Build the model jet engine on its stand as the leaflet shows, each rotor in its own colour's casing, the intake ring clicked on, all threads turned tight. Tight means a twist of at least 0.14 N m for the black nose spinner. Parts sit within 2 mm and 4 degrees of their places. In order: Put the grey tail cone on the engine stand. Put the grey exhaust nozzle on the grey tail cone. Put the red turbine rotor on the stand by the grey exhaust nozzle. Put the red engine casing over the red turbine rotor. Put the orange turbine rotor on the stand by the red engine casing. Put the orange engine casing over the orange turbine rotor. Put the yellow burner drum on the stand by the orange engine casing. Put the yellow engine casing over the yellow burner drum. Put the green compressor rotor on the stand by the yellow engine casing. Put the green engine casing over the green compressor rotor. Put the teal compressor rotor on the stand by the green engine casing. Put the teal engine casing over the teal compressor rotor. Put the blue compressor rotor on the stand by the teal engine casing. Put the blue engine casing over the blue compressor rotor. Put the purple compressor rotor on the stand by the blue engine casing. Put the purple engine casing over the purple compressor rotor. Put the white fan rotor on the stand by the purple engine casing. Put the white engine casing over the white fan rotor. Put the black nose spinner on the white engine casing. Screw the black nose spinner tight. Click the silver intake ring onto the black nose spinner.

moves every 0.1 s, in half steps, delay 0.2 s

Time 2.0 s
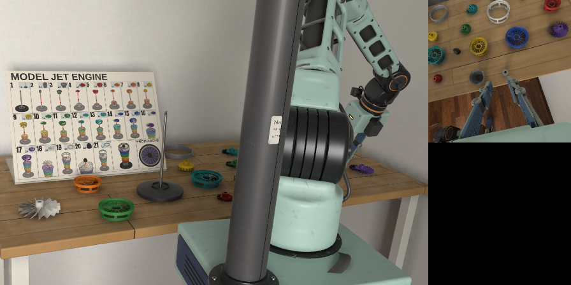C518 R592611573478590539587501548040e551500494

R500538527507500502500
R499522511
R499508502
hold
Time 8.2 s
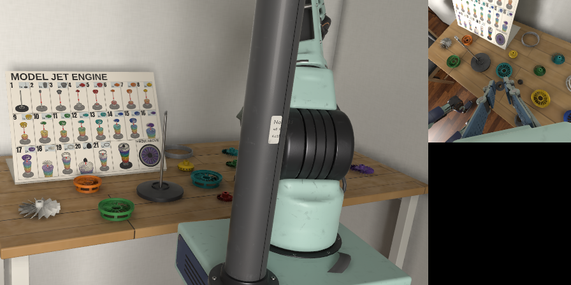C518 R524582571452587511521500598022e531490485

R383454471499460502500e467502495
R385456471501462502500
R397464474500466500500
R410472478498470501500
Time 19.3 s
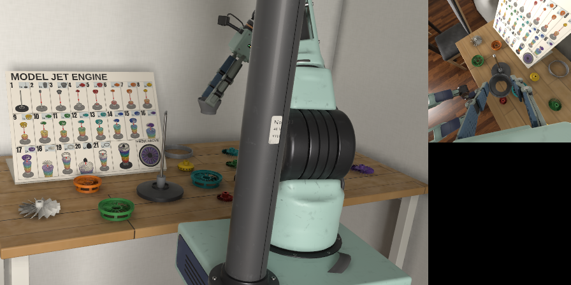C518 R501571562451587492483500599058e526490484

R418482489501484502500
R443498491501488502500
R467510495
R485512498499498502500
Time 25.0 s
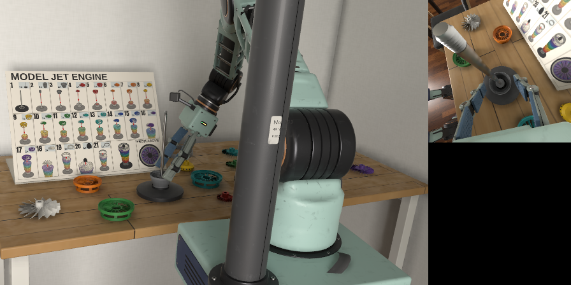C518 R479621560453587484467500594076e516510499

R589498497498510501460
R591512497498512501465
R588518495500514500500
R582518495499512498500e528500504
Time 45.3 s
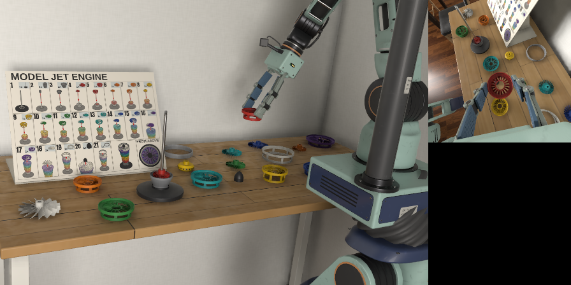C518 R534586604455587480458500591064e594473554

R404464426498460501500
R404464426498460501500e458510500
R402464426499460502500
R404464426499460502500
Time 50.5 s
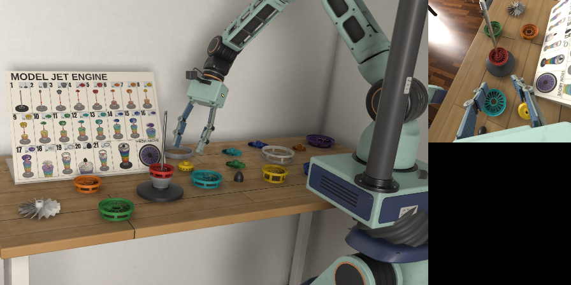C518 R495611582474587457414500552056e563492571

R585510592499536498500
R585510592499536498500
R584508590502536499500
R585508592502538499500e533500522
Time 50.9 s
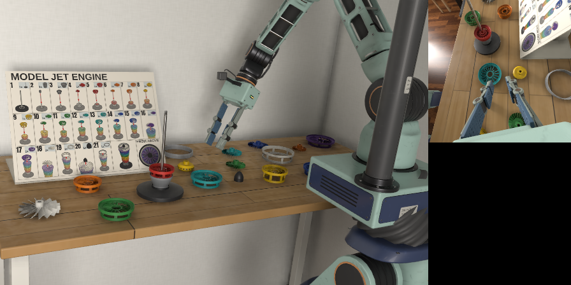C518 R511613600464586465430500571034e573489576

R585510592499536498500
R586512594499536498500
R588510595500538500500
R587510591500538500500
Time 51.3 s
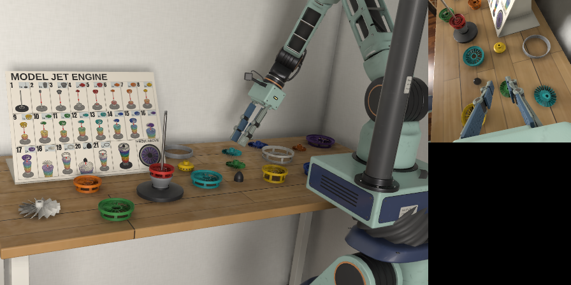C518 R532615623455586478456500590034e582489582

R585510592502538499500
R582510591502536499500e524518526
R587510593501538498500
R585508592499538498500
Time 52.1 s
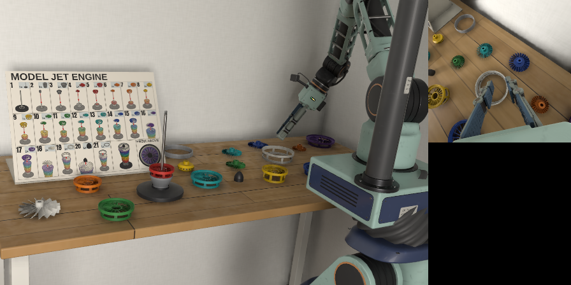C518 R570619664450587505512501599034e596498596

R561508566502526499500e517526522
R546506549502522499500
R527504530502514499500
R513502515
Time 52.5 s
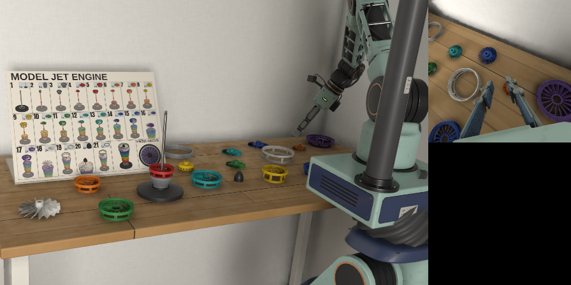C518 R586621680453587516534501594034e601504602

hold
hold
hold
R501514502
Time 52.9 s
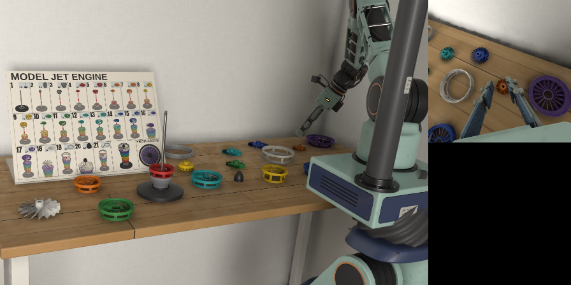C518 R588622683454587519538500593034e603506604

R502530506
R502538506
R501534502
R500530500
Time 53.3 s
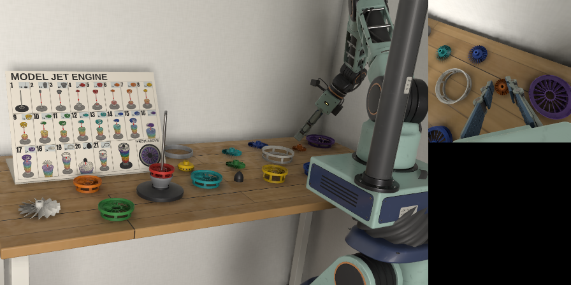C518 R588626684454587519538500593034e603508605

R501522502
R500514500
hold
hold
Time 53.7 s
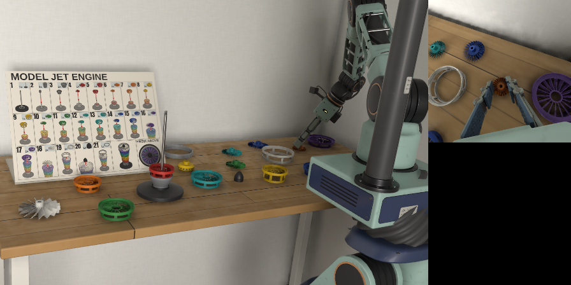C518 R588632684454587519538500593034e604512608

R500498500500500500466
hold
hold
hold
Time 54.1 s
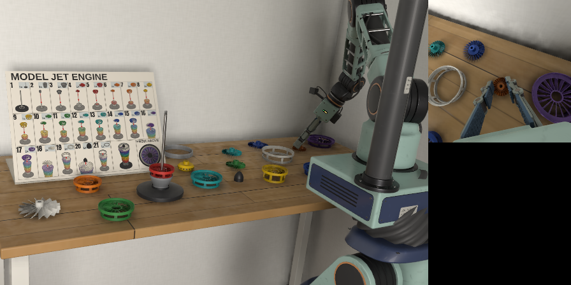C518 R588632684454587519538500593029e604512608

hold
hold
hold
hold
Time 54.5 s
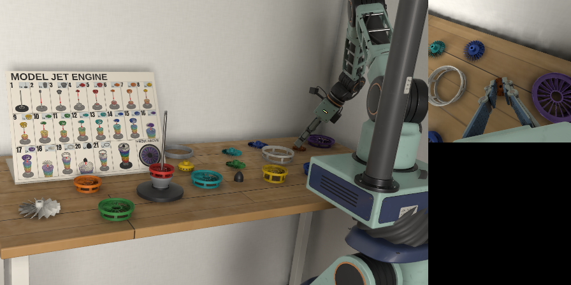C518 R588632684454587519538500593016e604512608

R498476499
R491452496500502500500
R472434483500504500500
R448432471500504500500e464442454
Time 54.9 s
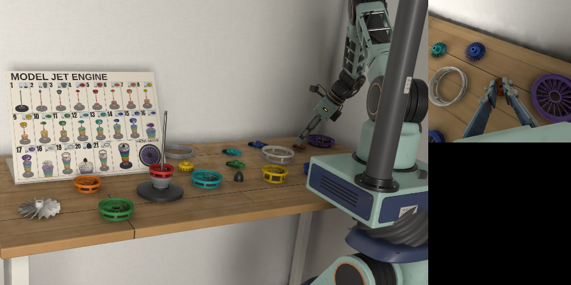C518 R588628684454587519538500593016e604511607

R421440458500506500500e453440445
R403452447498508501500e451442439
R395460439498508501500
R394460435500508500500
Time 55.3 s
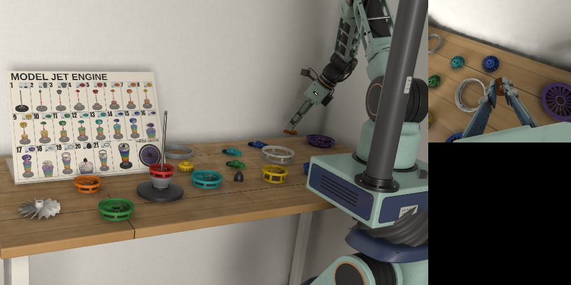C518 R575615676455586522542499591016e597499597

R396460430500508500500
R402460426498508501500
R406460419498508501500
R411460415498508501500
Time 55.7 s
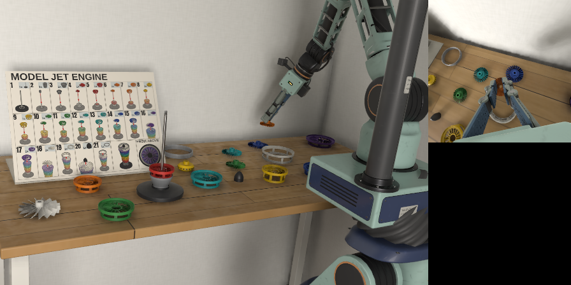C518 R552606661456586525548499588016e588487582

R418460411498508501500
R420460404498508501500
R425460401500510500500
R429460398500510500500
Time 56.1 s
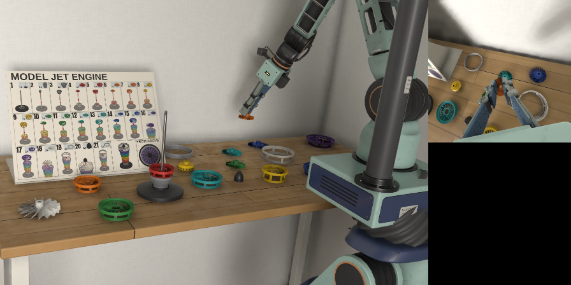C518 R533597642458587527554500584016e584478565

R434462401498508501500
R437464404498508499500
R438466408498508499500
R440466407498508501500
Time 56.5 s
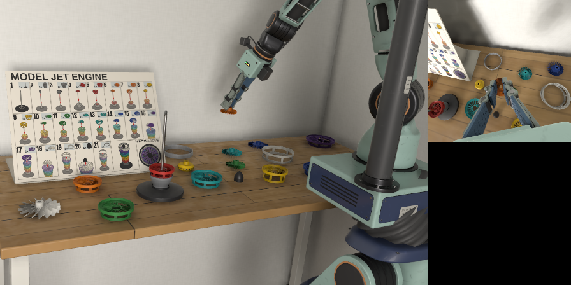C518 R518589620460587530560500580016e586472547

R437464404498510501500
R436462400500510500500
R430460395500510500500
R429460391498510501500
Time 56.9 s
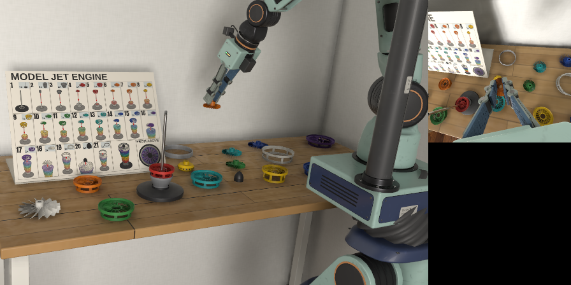C518 R504581600463587532565500576016e588470535

R431462393498510501500e491504478
R432462395498508501500e487504485
R436464402500508500500e479506492
R443472412498508501500e472508489
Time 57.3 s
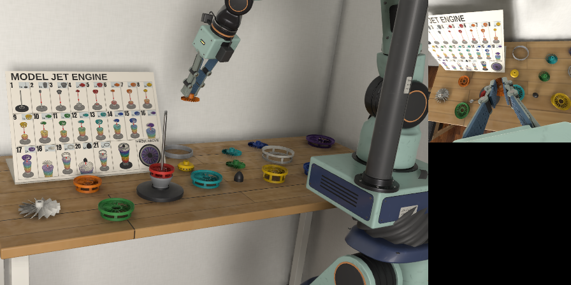C518 R489572577466587535570499571016e588470528

R456488434499506502500
R471506456
R485514477500502500500
R496512493
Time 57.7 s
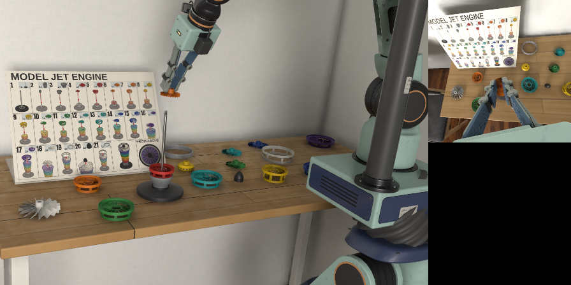C518 R478567560467587537574500567016e582472525

R500508500
R501504502
hold
hold
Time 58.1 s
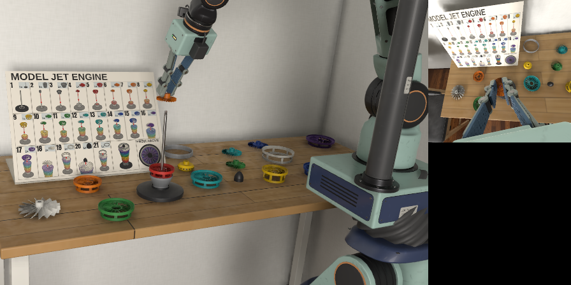C518 R477570558468587537575500567016e579473523

hold
R501516502
R501530502502500499500
R501530502
R502520499
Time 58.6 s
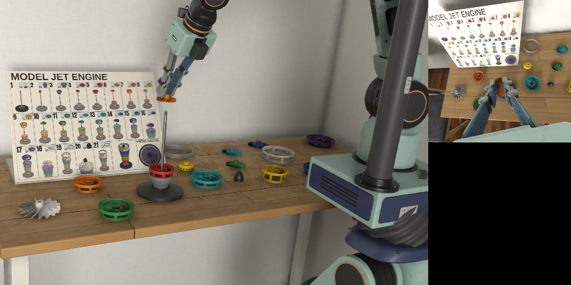C518 R477571558468587537575500567016e579473523

R502514499
R500512500
hold
R500502500
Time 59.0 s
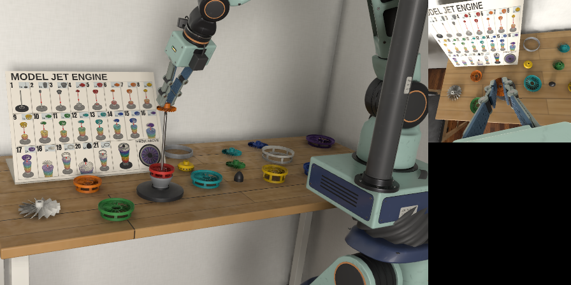C518 R477576558468587538575499567016e577474522

hold
hold
R500522500
R500546500
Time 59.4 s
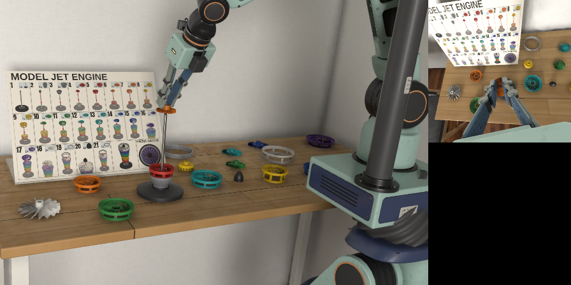C518 R477577558468587537575499567016e576474522

R500566500
R500576500
R500582500501498502500
R499584498
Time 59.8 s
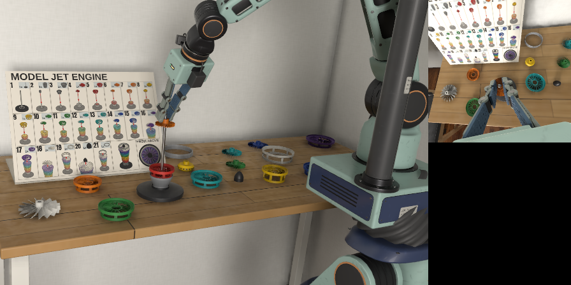C518 R477588558468587538575499566016e572476520

R500580500
R500574500
R500562500
R499548498
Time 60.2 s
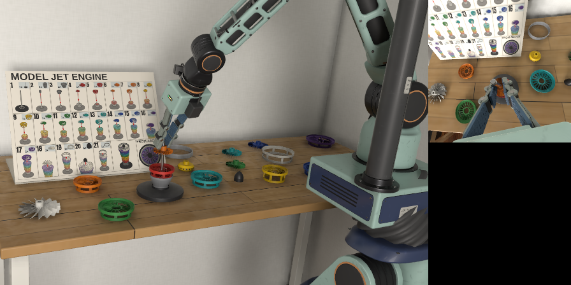C518 R477606558468587538574498567016e561483516

R500530500
R500516500
R500506500
R500502500500500500518
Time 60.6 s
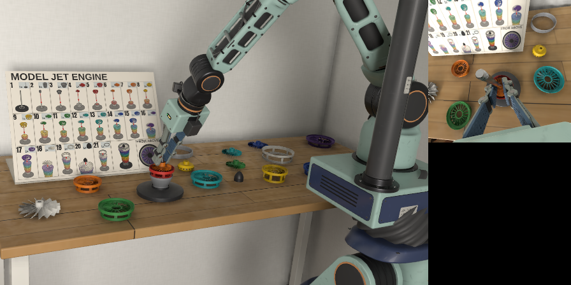C518 R477615558467587538574499567016e554488512

hold
hold
hold
hold
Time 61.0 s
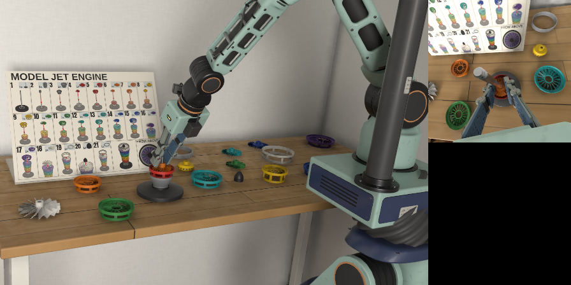C518 R477616558467587538574499567031e554489511

hold
R508480491
R517458480
R522440467
R518438455499500498540
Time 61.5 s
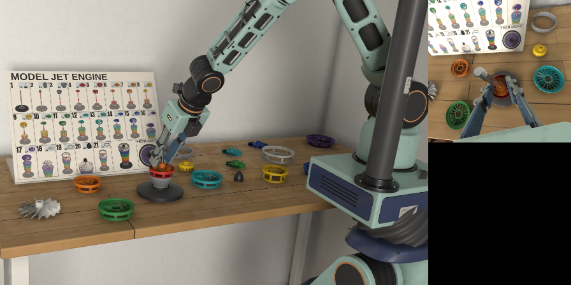C518 R477615558467587538574499567034e555488511

R504448436499500498540
R491466417500498500540
R471494408500496500540
R456516413500496500534
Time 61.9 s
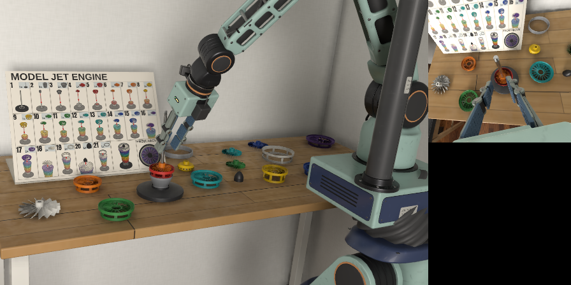C518 R481601548467587537574499567042e567480511

R436532431500494500500
R421536458500492500500
R413538496500492500500
R413538529499490502500
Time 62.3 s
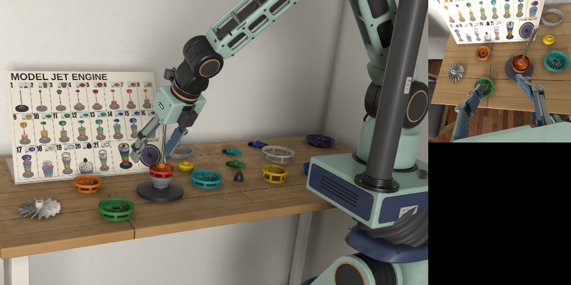C518 R472603530466587536572499570088e562485503

R417536551499490502500
R419532565499492502500
R424530570499492502500
R427528573499492502500
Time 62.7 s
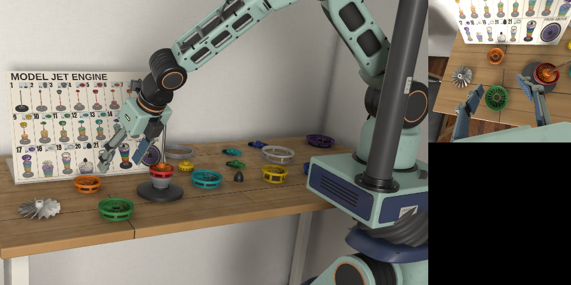C518 R453612533464587534567499574088e547497506

R431528570499494502500
R439526562501494502500
R453520547
R470512532499496502500
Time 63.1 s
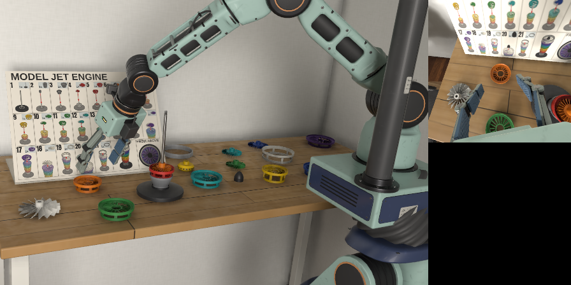C518 R437618548462587532564499577088e535507518

R485504519
hold
R500500500
hold
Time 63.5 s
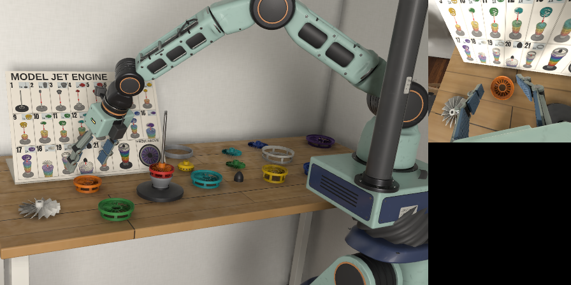C518 R430622555461587531562500579088e530513525

hold
hold
R504516499
R507530496
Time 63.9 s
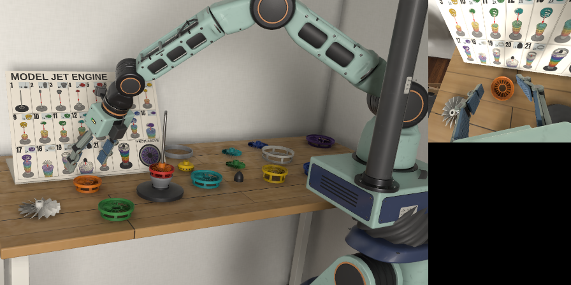C518 R430622555461587531562500579088e530513525

R505538494
R503534497
R502530499
R502524499
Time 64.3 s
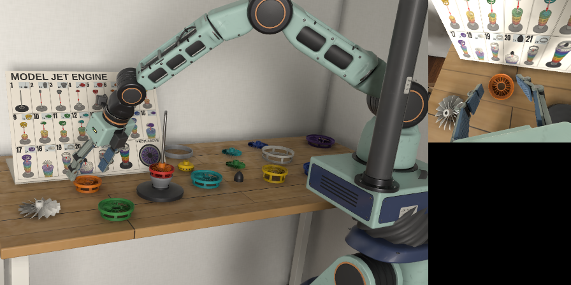C518 R431628554461587531562500579088e529515524

R500514500
hold
hold
R500500500500500500460
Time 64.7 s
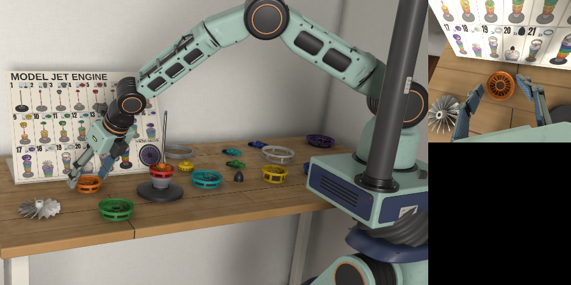C518 R431632554461587531562500579088e528518523

R500500500500500500460
R500500500500500500460
R500500500500500500460
R500500500500500500490
R500500500500500500490
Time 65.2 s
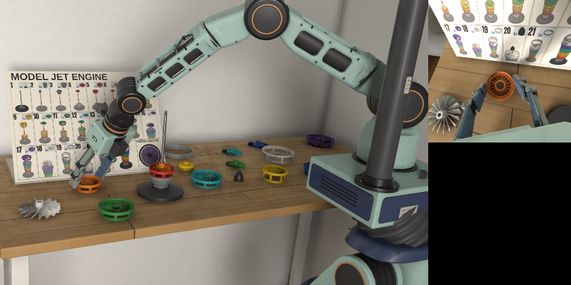C518 R431632554461587531562500579070e528518523

R500500500500500500490
hold
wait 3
R502476499
R504450501
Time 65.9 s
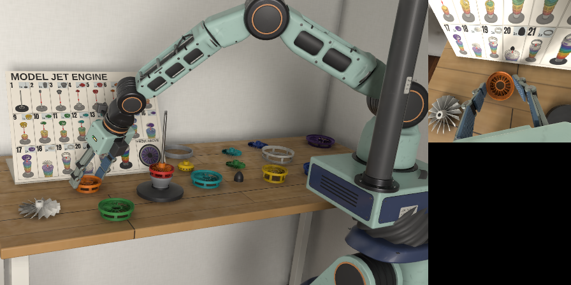C518 R431632554461587531562500579070e528518523

R513428500500504500500
R521418502500506500500
R534412503502508499500
R543410504501510498500
